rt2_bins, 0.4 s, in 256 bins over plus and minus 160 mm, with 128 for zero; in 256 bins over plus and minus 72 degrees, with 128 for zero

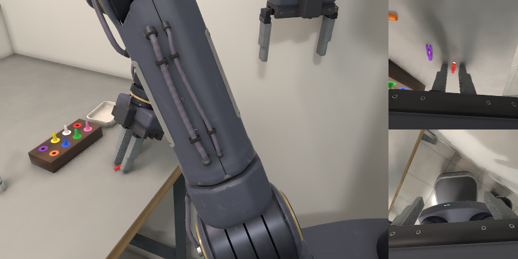R 377 5 199, 0 0 -100, 0 -100 0, 110. L 347 352 15, -24 44 -87, -88 -47 0, 20. Camera -231 340 474, 80 -18 -57, -22 -97 0

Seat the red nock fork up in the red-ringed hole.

0 128 128 128 128 128 128 0 128 128 128 128 128 128 255
